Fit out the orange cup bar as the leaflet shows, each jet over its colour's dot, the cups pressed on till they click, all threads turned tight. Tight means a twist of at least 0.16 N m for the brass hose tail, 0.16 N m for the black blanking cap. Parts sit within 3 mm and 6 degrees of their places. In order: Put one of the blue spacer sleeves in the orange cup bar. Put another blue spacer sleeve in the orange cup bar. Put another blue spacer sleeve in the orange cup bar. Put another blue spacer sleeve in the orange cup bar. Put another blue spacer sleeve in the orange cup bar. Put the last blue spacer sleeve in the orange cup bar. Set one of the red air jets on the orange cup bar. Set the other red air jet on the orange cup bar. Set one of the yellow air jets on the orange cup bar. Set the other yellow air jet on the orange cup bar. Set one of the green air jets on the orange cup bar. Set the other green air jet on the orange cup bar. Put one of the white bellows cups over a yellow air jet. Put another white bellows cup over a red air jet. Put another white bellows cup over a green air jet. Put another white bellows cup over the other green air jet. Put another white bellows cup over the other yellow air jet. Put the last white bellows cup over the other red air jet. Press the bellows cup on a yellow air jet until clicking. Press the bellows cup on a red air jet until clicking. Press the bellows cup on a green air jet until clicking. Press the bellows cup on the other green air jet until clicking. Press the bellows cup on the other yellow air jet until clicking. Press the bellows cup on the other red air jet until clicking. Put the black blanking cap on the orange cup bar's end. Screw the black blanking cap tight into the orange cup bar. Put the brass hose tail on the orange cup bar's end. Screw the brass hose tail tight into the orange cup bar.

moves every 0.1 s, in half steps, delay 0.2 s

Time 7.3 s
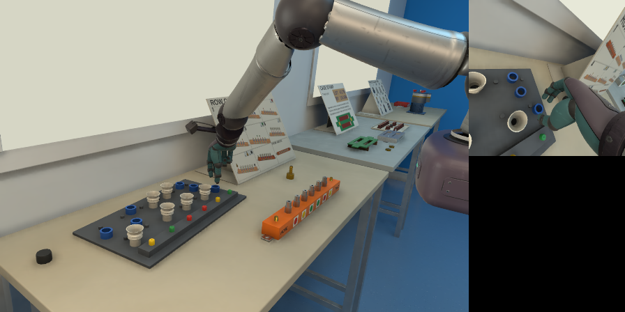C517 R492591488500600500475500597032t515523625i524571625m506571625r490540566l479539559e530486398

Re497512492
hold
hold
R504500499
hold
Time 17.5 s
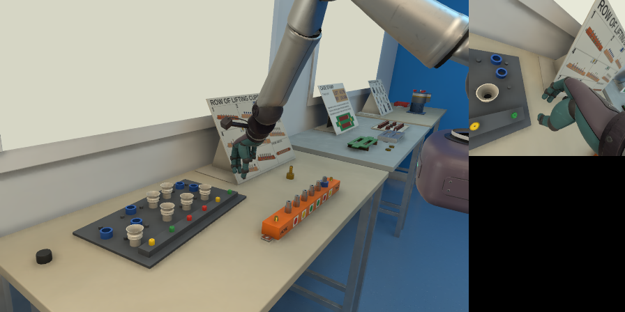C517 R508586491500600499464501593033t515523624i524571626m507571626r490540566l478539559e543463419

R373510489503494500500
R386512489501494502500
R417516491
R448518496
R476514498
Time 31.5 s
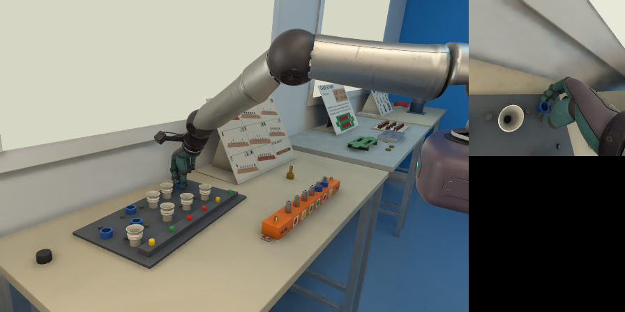C517 R465598491500600500453500588022t515527625i524564626m506563626r490540566l478539559e530501410

R504490499r500500497
R507474500i499493498m500493498r500500497l501500498
R525454497l500500498
R552438494i498492498r500500497l500500498
R586440489r500500497l500500498
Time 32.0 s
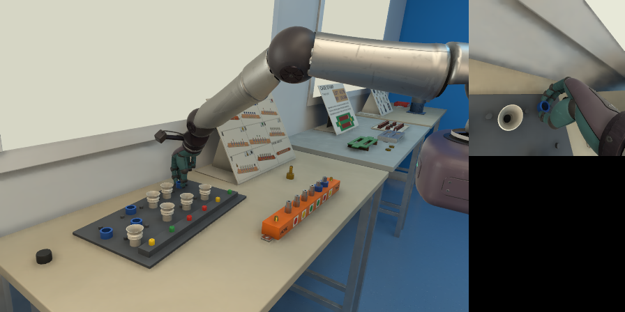C517 R466596491500600500453500588019t515529624i524563625m506563625r490540562l479539556e530500410

R613452485
R627468481m499493497r500501497l500501498
R633478479499498498500
R636482480
R636484480r499501499l500501499
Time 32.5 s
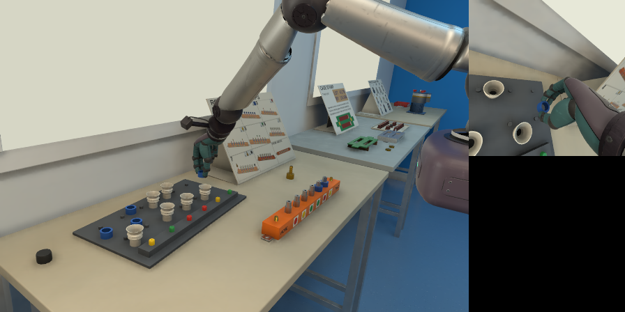C517 R485586489499600500454499589019t514529624i523563626m506563625r491541558l479540553e534477409

R636484480
R635484478
R635482478m500494498r500501499l500501499
R635482478500498500500
R636482480e599444569
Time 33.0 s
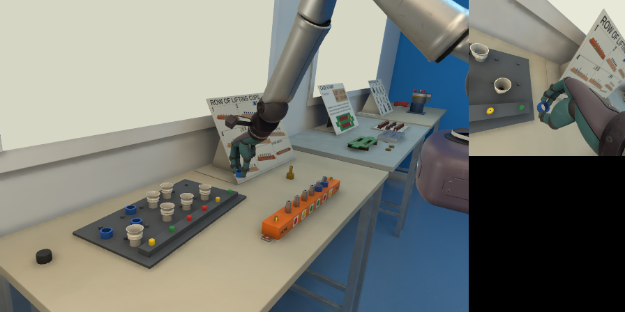C517 R513583485500600500453500588019t514529624i523563626m506563625r490542557l478541551e549456422

R635484478
R636484480
R635486478
R632490481
R623500482
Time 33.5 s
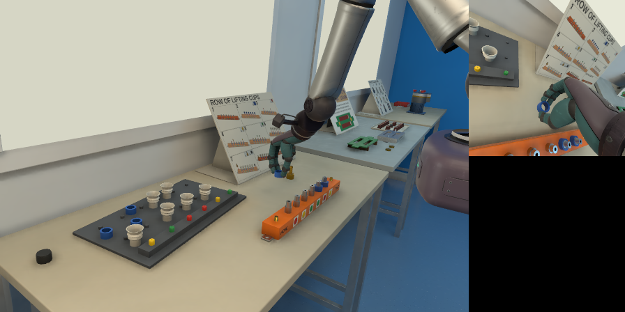C517 R541580481500600501452499588019t514529624i523563626m506563625r490542556l478542551e569444436

R598512485
R563524488
R531524492
R512518496
hold
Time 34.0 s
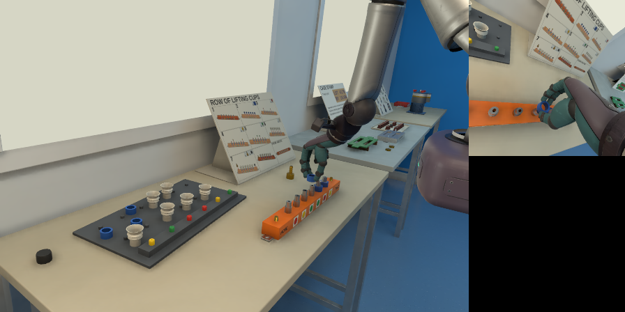C517 R562581478500600500452500588019t514529624i523563626m506563625r490542556l478542551e583442445

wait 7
R500500497
hold
hold
hold
hold
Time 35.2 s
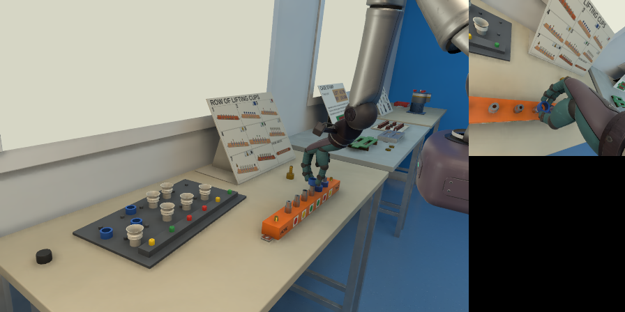C517 R563583477500600500452500588019t514529624i523563626m506563625r490542556l478542551e583444447

R500498497
R498500497
R498502497
R500504497
R502508499
R502510499
R502514499
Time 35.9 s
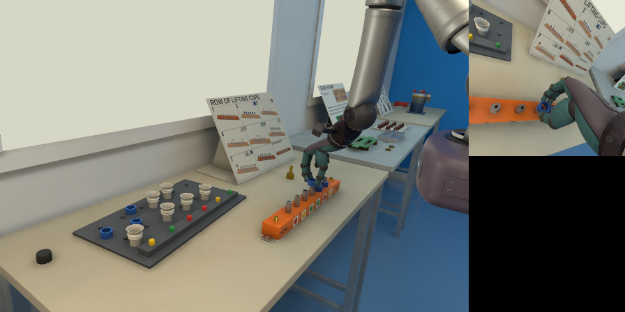C517 R562583477500600500452500588019t514529624i523563626m506563625r490542556l478542551e582444447

R502514499
R502514499t500513497r500501500
R502514499
R502514499
R502514499
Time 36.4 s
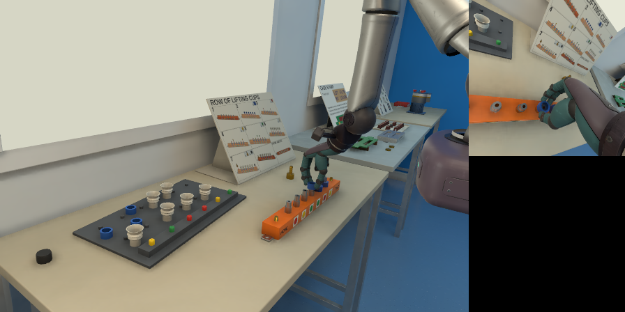C517 R562586477500600500452500588019t514529624i523563626m506563625r490542556l478542551e581447449

R502514499
R502512499
R502514499t502514496i500493498
R502514499
R502512499
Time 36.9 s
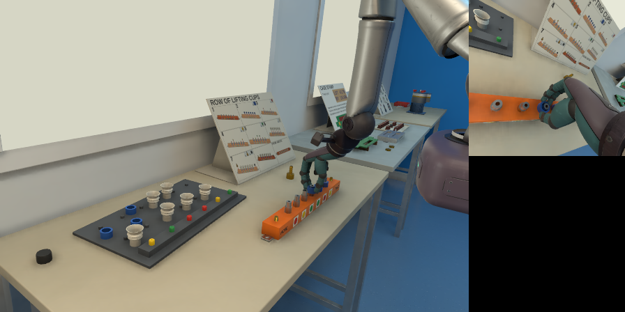C517 R562589477500600500452500588019t513529624i523563626m506563625r490543556l478542551e580450451

hold
hold
hold
R502500499500498500500t502510497i498495498m500495498
Rt501503499i499498499m500498499
R502498499t500499500i500501500m500501500
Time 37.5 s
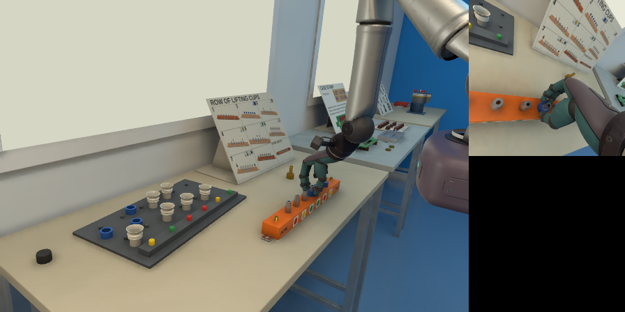C517 R562591477500600500452500588019t513529624i525563626m506563626r490543556l478542551e579452453

R500494497500498500500t500497500i501503500m500503500
R498480497t500496500i501505500m500505500
R491464494t501494500i500508500m500508500r500498504l500498504
R467450485500498500500t502497500i499506500m500505500r500499503l500499503
R438448473i499503500r500498507l501498506
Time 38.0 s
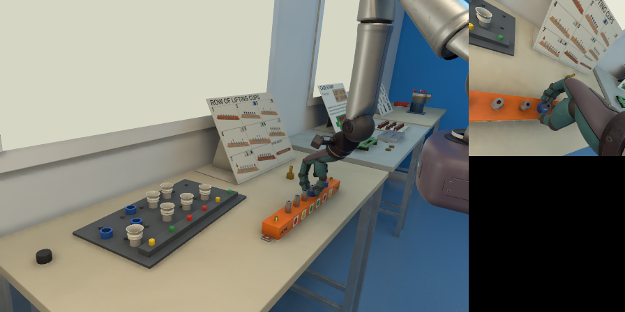C517 R562590477500600500451500587027t513525624i525567625m506567626r490543556l478542551e579451452

R409462460500496500500r500500504l501499503
R390480451500496500500r500500504l500500503
R380496447500496500500r500500502l500500502
R377504446500496500500r500500502
R378506445500496500500
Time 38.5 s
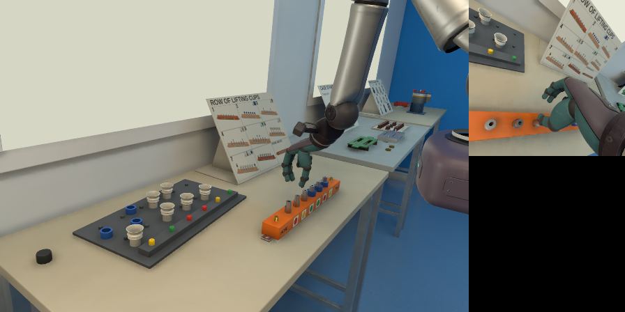C517 R546582470500600500449500586034t515522624i524571625m506571626r490541563l478540557e573444439

R378506445500496500500r500499501l500500501
R377506446501496502500r500499501
R377506446501496502500
R378506448501496502500r500500501l501500501
R378506448500496500500
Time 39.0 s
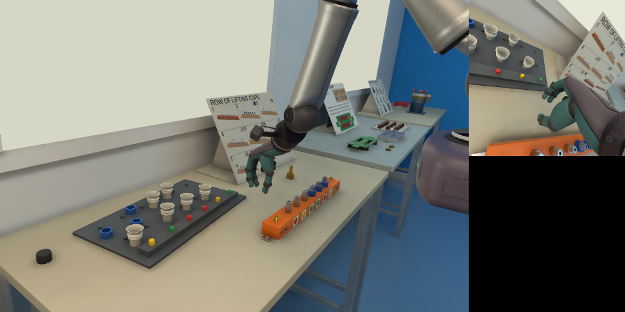C517 R520584459500600500447500585034t515522624i524571625m506571626r490540565l478540559e556447421

R381506448500496500500e438554367
R383508449500496500500e439578332
R387506451498496501500e446612300
R389504452500496503500e458640293
R386498452501496502500e476648322
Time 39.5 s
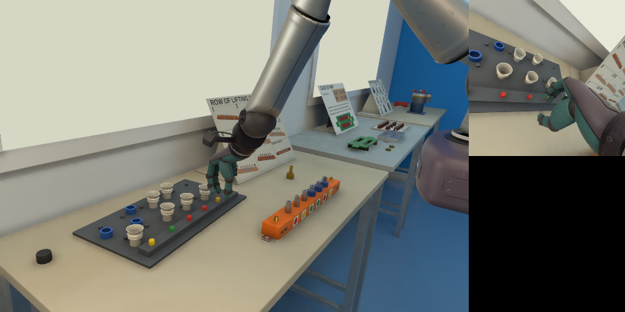C517 R495586449501600500445501583034t515522624i524571625m506571626r490540566l479540560e542457395

R385498450501496502500e489642369
R382502450501496502500e495630412
R381506448501496502500e496620446
R383508449501496502500e492606476
R390510451501496502500e490592497
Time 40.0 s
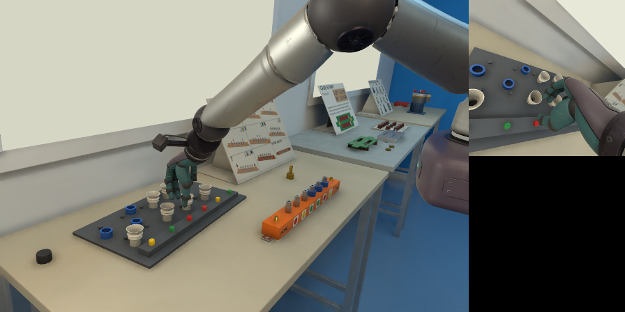C517 R470587438500600500442501582034t515522624i524571625m506571626r490540566l479540560e536485361

R413512462
R440516475
R468516486
hold
hold
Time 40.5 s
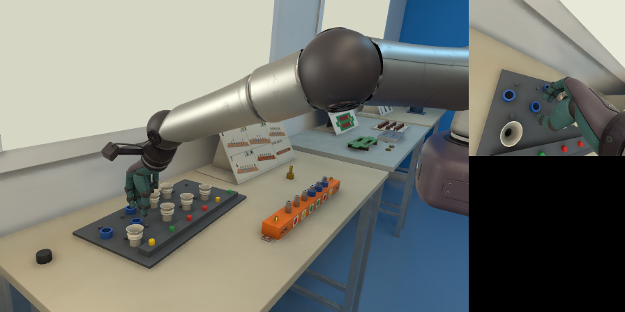C517 R451590430500600500440500580034t515522624i524571625m506571626r490540566l479540560e535503359

hold
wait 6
R504496502
hold
hold
hold
